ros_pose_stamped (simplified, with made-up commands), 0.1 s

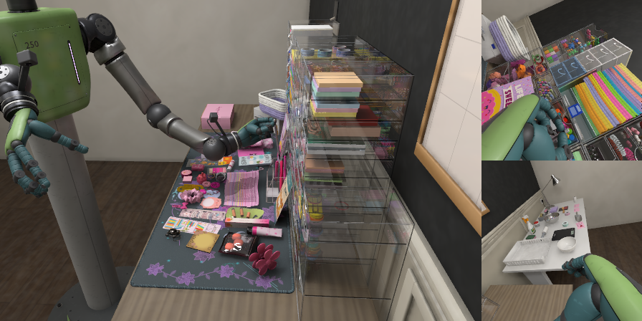R 500 -294 344, 72 25 -65, 25 -96 -10, 96, tips 15 -12 123, 21 106 124, 4 106 125, -13 107 122, -28 104 102. L 687 322 231, 94 19 28, 20 -98 1, 0, tips 18 -36 106, 19 -53 108, 7 -44 67, -10 -41 60, -21 -40 54. Camera 1064 -628 655, -42 77 -48, 89 46 -2
right_pose: {position: {x: 0.4999, y: -0.2936, z: 0.3445}, orientation: {x: -0.904, y: -0.092, z: -0.406, w: 0.099}}
right_gripper: {position: 0.0960}
right_thumb: {thumb_x: 0.0149, thumb_y: -0.0120, thumb_z: 0.1231}
right_index: {index_x: 0.0211, index_y: 0.1056, index_z: 0.1242}
right_middle: {middle_x: 0.0039, middle_y: 0.1063, middle_z: 0.1253}
right_ring: {ring_x: -0.0126, ring_y: 0.1067, ring_z: 0.1216}
right_little: {little_x: -0.0282, little_y: 0.1043, little_z: 0.1022}
left_pose: {position: {x: 0.6875, y: 0.3217, z: 0.2309}, orientation: {x: -0.596, y: -0.063, z: -0.797, w: 0.077}}
left_gripper: {position: 0.0000}
left_thumb: {thumb_x: 0.0175, thumb_y: -0.0356, thumb_z: 0.1064}
left_index: {index_x: 0.0189, index_y: -0.0533, index_z: 0.1080}
left_middle: {middle_x: 0.0067, middle_y: -0.0443, middle_z: 0.0674}
left_ring: {ring_x: -0.0100, ring_y: -0.0413, ring_z: 0.0597}
left_little: {little_x: -0.0212, little_y: -0.0400, little_z: 0.0543}

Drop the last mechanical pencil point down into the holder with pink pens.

right_pose: {position: {x: 0.4999, y: -0.2936, z: 0.3444}, orientation: {x: -0.904, y: -0.092, z: -0.406, w: 0.099}}
left_pose: {position: {x: 0.6875, y: 0.3217, z: 0.2079}, orientation: {x: -0.596, y: -0.063, z: -0.797, w: 0.076}}
left_gripper: {position: 0.0004}
left_thumb: {thumb_x: 0.0175, thumb_y: -0.0382, thumb_z: 0.1058}
left_index: {index_x: 0.0198, index_y: -0.0498, index_z: 0.1060}
left_middle: {middle_x: 0.0067, middle_y: -0.0440, middle_z: 0.0672}
left_ring: {ring_x: -0.0102, ring_y: -0.0419, ring_z: 0.0591}
left_little: {little_x: -0.0212, little_y: -0.0404, little_z: 0.0539}
